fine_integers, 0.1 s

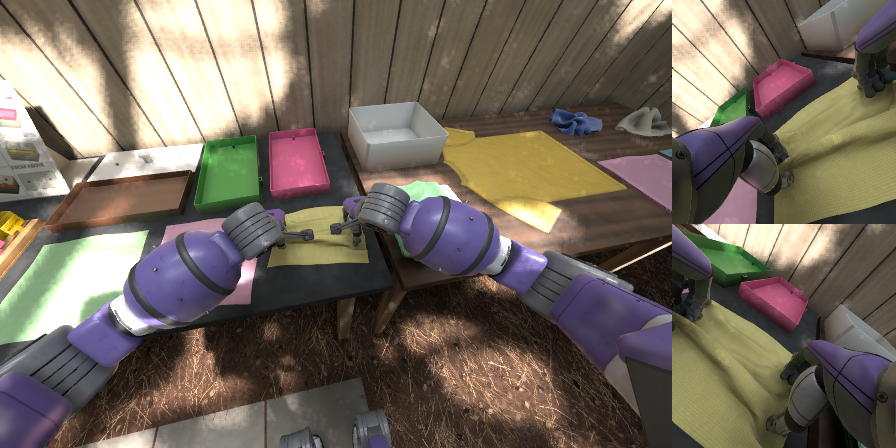R 506 -131 16, 1 0 -100, 100 0 1, 54, tips 15 11 125, 21 80 125, 4 80 126, -12 80 122. L 508 50 14, 3 0 -100, -100 0 -3, 9, tips 16 -38 123, 21 -61 125, 4 -63 125, -13 -58 122. Base. Camera 168 -16 482, 61 -13 -78, -21 -98 0
50615,-13054,1566,22167,22128,176,5396,1495,1132,12486,2107,8011,12531,403,8044,12554,-1220,8035,12159,50786,5032,1420,-22046,22114,-312,861,1555,-3818,12298,2088,-6085,12460,440,-6272,12463,-1282,-5804,12177,0,0,0

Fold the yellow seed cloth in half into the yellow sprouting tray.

50522,-13037,1266,22136,22110,188,4536,1494,1520,12478,2107,7511,12531,403,7547,12554,-1219,7542,12159,50751,4986,1211,-22058,22145,-263,221,1555,-4418,12098,2088,-5685,12360,440,-6072,12363,-1283,-5864,12180,2,-1,0
